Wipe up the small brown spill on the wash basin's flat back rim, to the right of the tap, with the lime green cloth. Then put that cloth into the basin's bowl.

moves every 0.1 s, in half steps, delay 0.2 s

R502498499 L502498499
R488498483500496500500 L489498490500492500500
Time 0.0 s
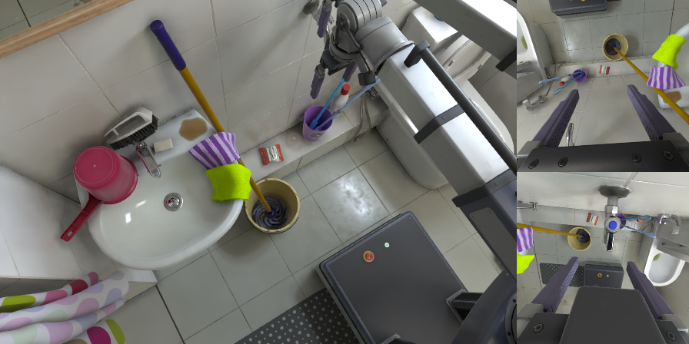C573 R552698402500600500587500550080e570635385 L546698360500600500413500450080e558635339

R468498457500492500500 L467498475500480500496
R452498436500488500500 L442498458500464500500
R450498430500488500500 L423498444500452500495
R451498432500488500500 L414498437500446500500
R451498432500488500500 L408498435501444502497
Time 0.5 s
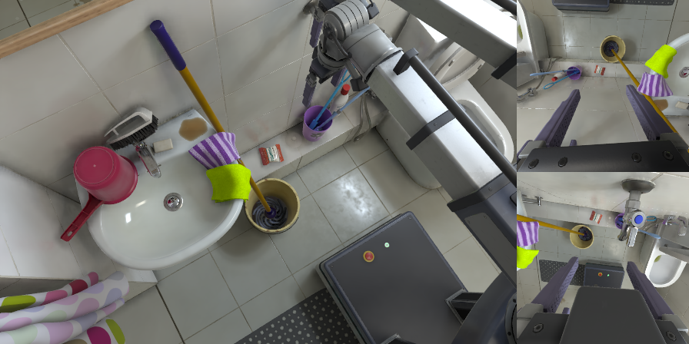C573 R544698392500600500583500556080e564635377 L536698353500600500426500433074e550635333

R451498432500488500500 L408498435501442502500
R451498432500488500500 L410498435500442500500
R462498449500490500500 L410498435500444500500
R482498473 L410498435498444501495
L411498436498444501500
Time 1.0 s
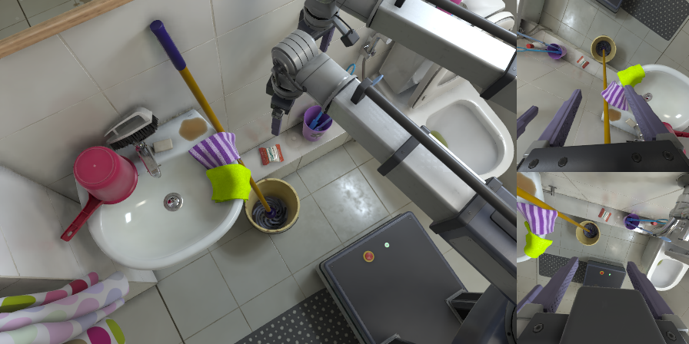C573 R533698377501600500577499563080e555635365 L515698339501600501462501407071e535635322

R503498501499500503500 L412498438498444501500
L421498443501450502500
L436498454501460502500
L460498469500474500500
L484496488
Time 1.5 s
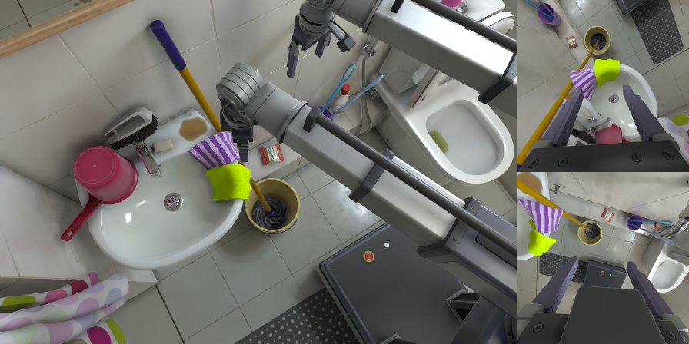C573 R531698375500600500576500564080e553635362 L494698324500600500507500400066e515635310

hold
L503496501499500503500
hold
hold
hold
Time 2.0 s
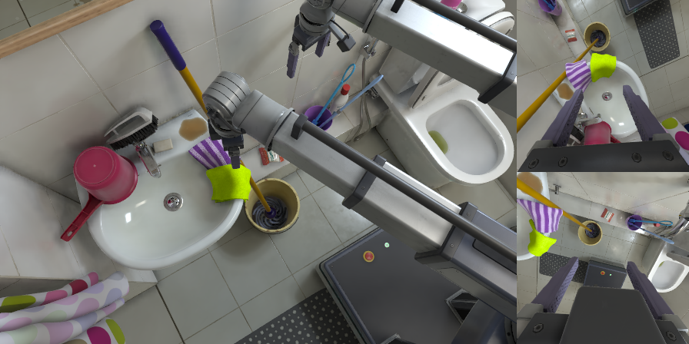C573 R531698376500600500577500564080e553635362 L490698321500600500516500401066e510635306

hold
hold
R504498500
hold
hold
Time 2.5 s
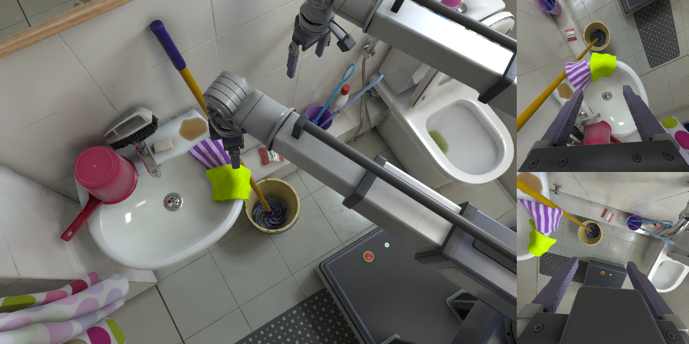C573 R531698376500600500577500564080e553635362 L490698321500600500516500401066e511635307

hold
L504498498
R502504499 L504502498
R502512499e497514499 L503512501e498514501
R502524499e497526499 L503524501e498526501
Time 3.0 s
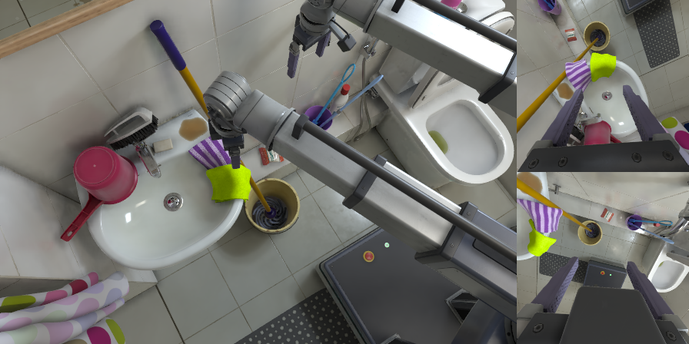C573 R531698376500600500577500564080e553635362 L490698321500600500515500401066e511635307

R502534499e500536500 L503534501e498536501
R502544499e500544500 L502544499e497544499
R502552499e500548500 L502552499e497548499
R503560501e500550500 L502560499e497550499
R503560501e500548500 L502558499e498548501
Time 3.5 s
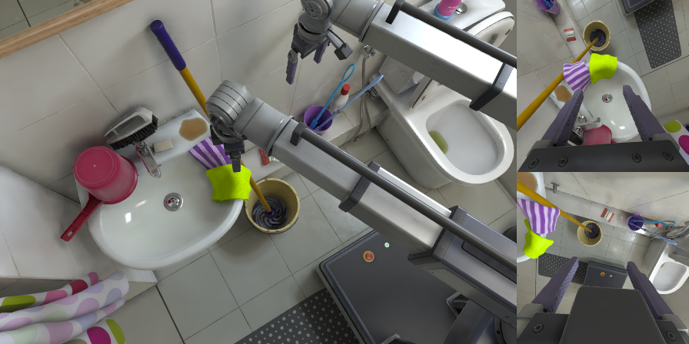C573 R531707375500600500577500564080e553644362 L490707321500600500515500401066e511644307

R504560500e500548500 L503560501e498548501
R504558498e500548500 L503558501e498548501
R502562499e500548500 L503560501e498548501
R502560499e498548501 L502560499e497548499
R502560499e498548501 L502560499e499548498
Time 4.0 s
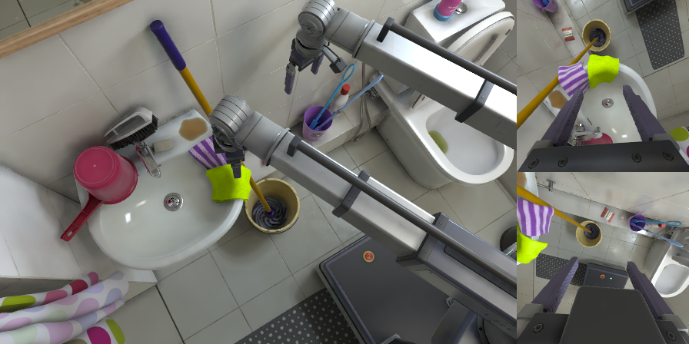C573 R532720376500600500577500564080e553657362 L490720321500600500515500401066e511657307

R502560499e498548501 L502560499e499548498
R503558501e498548501 L502558499e500548500
R503558501e498548501 L502558499e500548500
R503562501e498548501 L502560499e500548500
R502560499e498548501 L503560501e500548500
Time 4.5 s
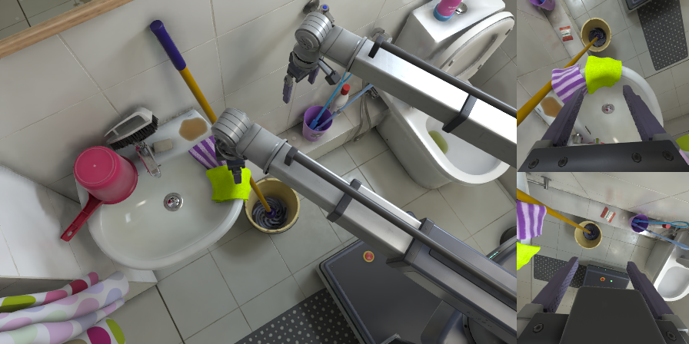C573 R532732376500600500577500564080e553669362 L490732321500600500515500401066e511669307

R502560499e498548501 L503560501e500548500
R502560499e498548501 L503560501e500548500
R502558499e498548501 L502558499e499548498
R502558499e498548501 L502558499e499548498
R502558499e498548501 L502558499e499548498
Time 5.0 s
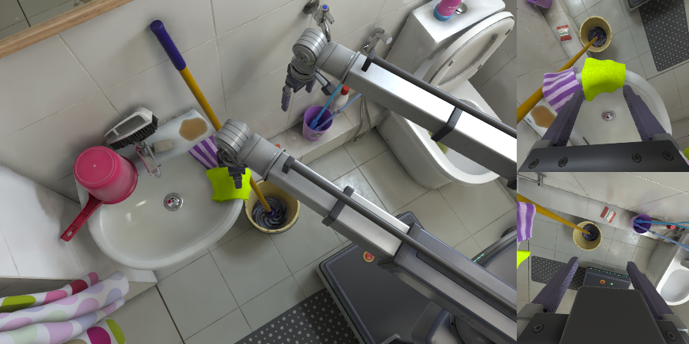C573 R532745376500600500577500564080e553682362 L490745321500600500515500401066e511682307

R503556501e498548501 L502556499e500548500
R503552501e498548501 L502550499e500548500
R503542501e498544501 L502542499e500544500
R502528499e498532501 L503528501e500532500
R502512499e498516501 L503512501e500516500
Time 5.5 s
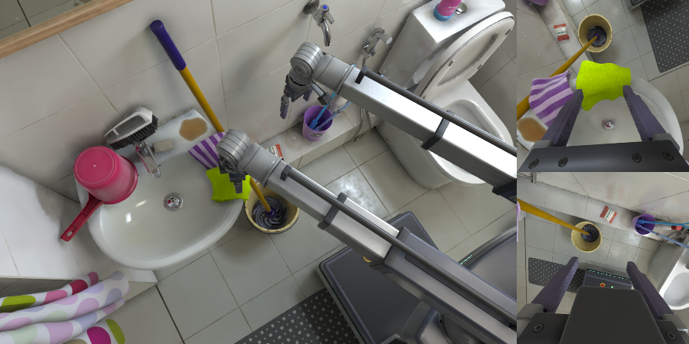C573 R532757376500600500577500564080e553694362 L490757321500600500515500401066e511694307

hold
hold
hold
L502498499
R502500499
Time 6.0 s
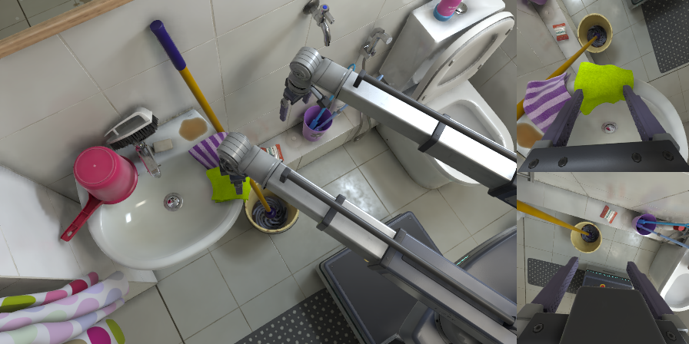C573 R532759375500600500577500564080e553696362 L490759321500600500515500401066e511696307

L502500499
R502502499 L502502499
R503504501 L502504499
R503506501 L502506499
R503508501 L502506499
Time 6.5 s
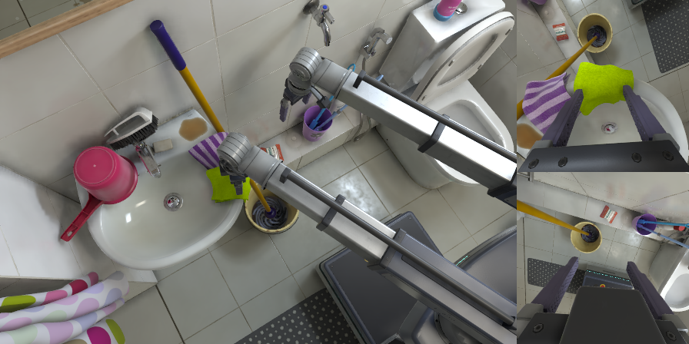C573 R532760375500600500577500564080e553697362 L490760321500600500515500401066e511697307

R502508499 L503508501
R502508499 L503508501500500500497
R500508500 L503508501500500500508
R500506500 L502506499
R502496499e500498500 L502496499e500498500
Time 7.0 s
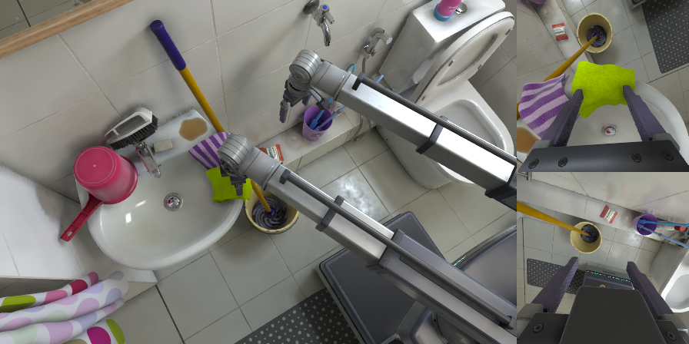C573 R532762375500600500577500564080e553699362 L490762321500600500516500401066e511699307

hold
hold
hold
hold
hold
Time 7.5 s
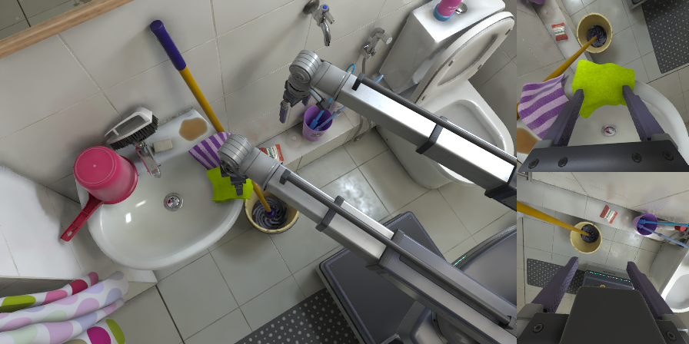C573 R532762375500600500577500564080e553699362 L490762321500600500516500401064e511699307

hold
hold
hold
L501498502500500500491
L501498502500500500490
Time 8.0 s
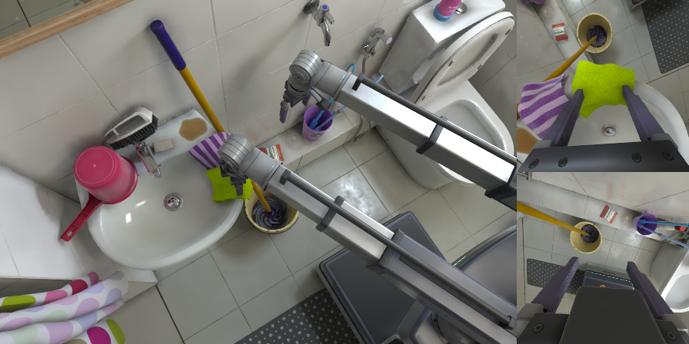C573 R532762375500600500577500564080e553699362 L490762321500600500516500401064e511699307

L500498500500500500490
L500498500500500500490
L502498499500498500490
L502498499501498502490
L500498500501500502490
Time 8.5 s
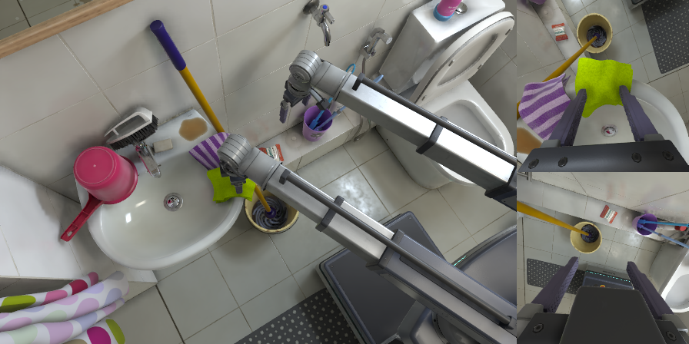C573 R532762375500600500577500564080e553699362 L490762321500600500516500401054e511699307

L501498502500500500490
L501498502500500500490
L503498501500498500490
L502498499500500500490
L500498500500500500500
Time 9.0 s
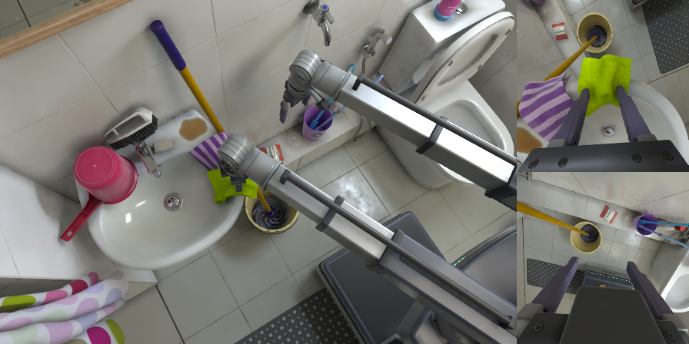C573 R532762375500600500577500564080e553699362 L490762321500600500517500401044e511699307

hold
L501498502500498500490
L503498501500500500490
L503498501500500500490
L502498499500500500490
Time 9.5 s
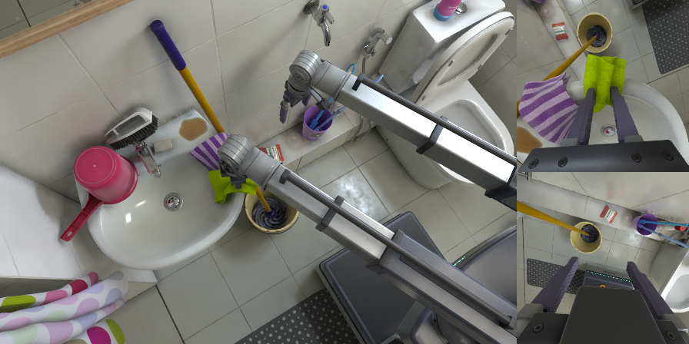C573 R532762375500600500577500564080e553699362 L490762321500600500517500401024e511699307

L500498500500500500492
L500498500500500500492
L501498502500500500495
hold
L501498502502498499500
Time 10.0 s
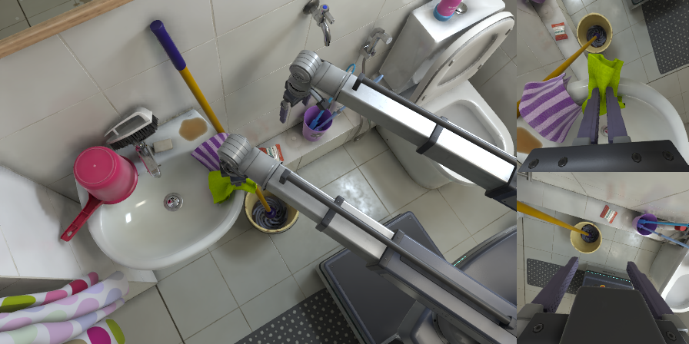C573 R532762375500600500577500564080e553699362 L490762321500600500517500401008e511699307

L500498500504494489500
L500496500506486478500
L501490502508478464500
L499482503512470458500
L499474503515464454500
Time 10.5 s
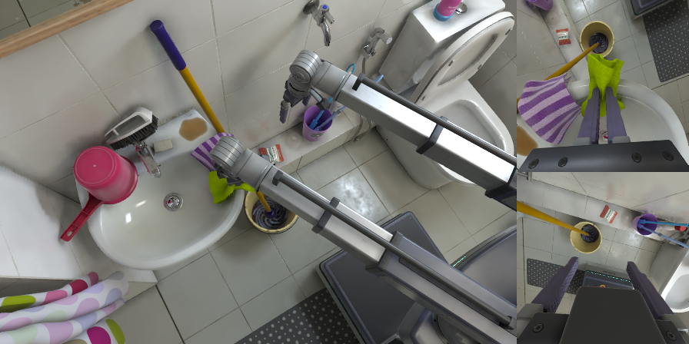C573 R532762375500600500577500564080e553699362 L490761321513599504524500403008e503699305

L496466502518460457500
L495460502519456459500
L493456505521456463500
L491452508522454466500
L485450511524452470500
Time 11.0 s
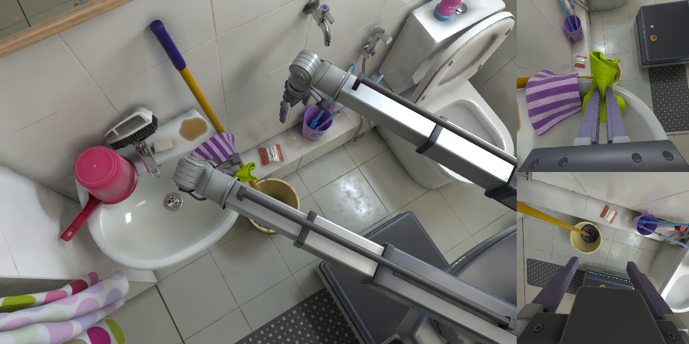C573 R532762375500600500577500564080e553699362 L488754322541587527555500417008e486699294

L478450514524450474500
L473450518525450478500
L471452524525448482500
L467454525523444488500
L463460531520442491500
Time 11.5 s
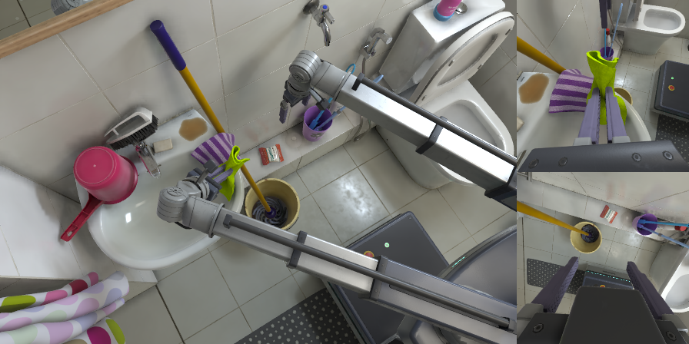C573 R532762375500600500577500564080e553699362 L483744325541571558582500442008e481699282

L455464537517442495500
L448468547516442497500
L442472558514442498500
L443480573509452500500
L442490587504466500500
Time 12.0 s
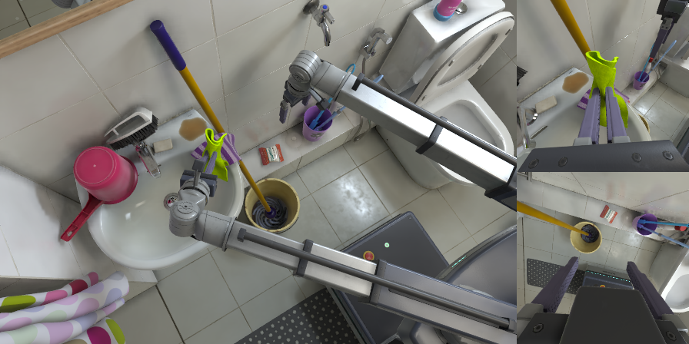C573 R532762375500600500577500564080e553699362 L470735336507557582600500492008e490699276

L447504598496480500500
L453516597489488500500
L467520584487494501500
L479518566487496501500
L492510536491498500500
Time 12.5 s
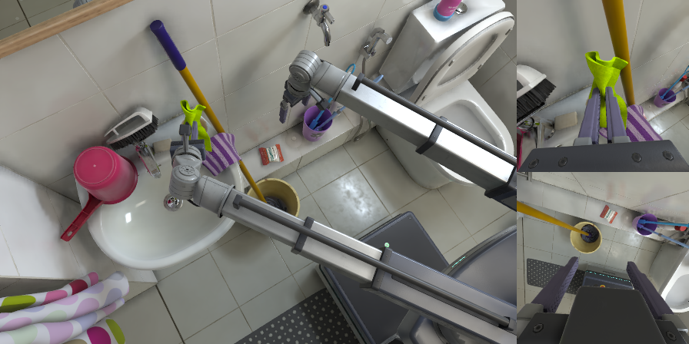C573 R532762375500600500577500564080e553699362 L457737358493560580600500509008e485699297

hold
L502498499
hold
hold
hold
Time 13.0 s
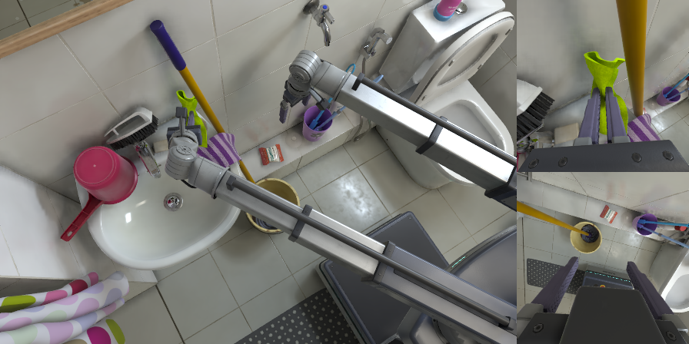C573 R532762375500600500577500564080e553699362 L456739362493563577600500510008e483699302

hold
L504494498
hold
hold
L502496499500498500500
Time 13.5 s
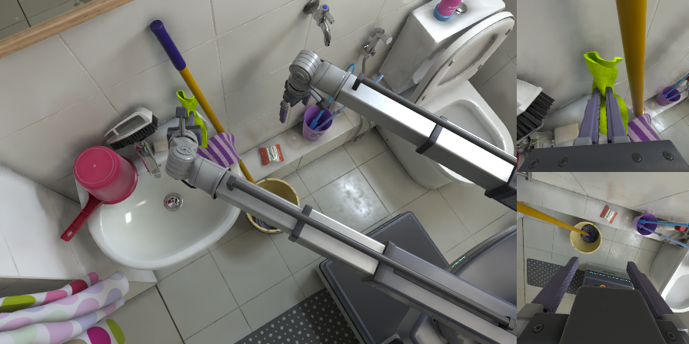C573 R532762375500600500577500564080e553699362 L456739362493563578600500510008e483699302

hold
hold
hold
R503502501 L503500501
R503514501e500516500 L503512501e500516500
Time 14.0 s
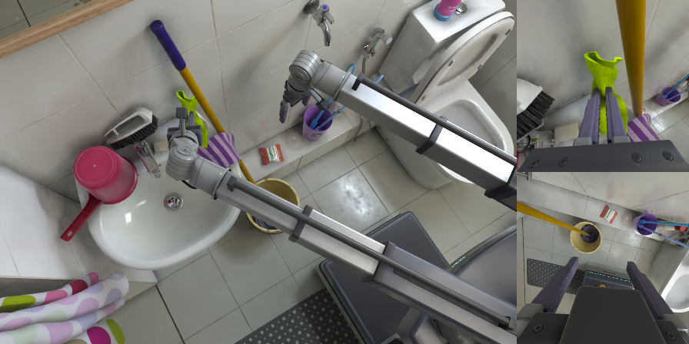C573 R532762375500600500577500564080e553699362 L456739362492563578599500510008e483699302

R503532501e500532500 L503530501e500532500
R502548499e500544500 L502548499e499544503
R502558499e500550500 L502558499e500550504
R502560499e500550500 L502558499e500550504
R502558499e500548500 L503552501503500501500e499548503
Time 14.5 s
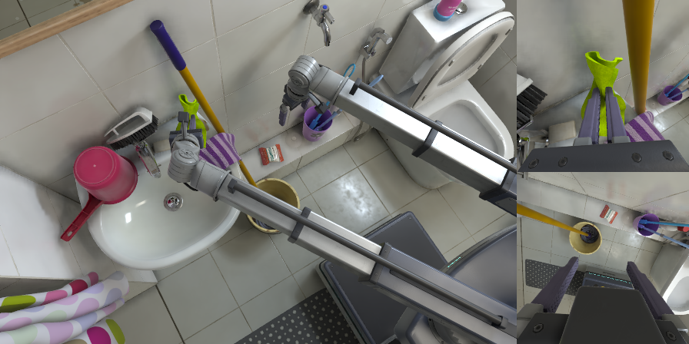C573 R532770375500600500577500564080e553707362 L456747362492563577599500510008e483707302

R502556499e500548500 L503548501e500548500
R502548499e500548500 L502540499e500548496
R503530501e500534500 L502524499e500534496
hold
hold
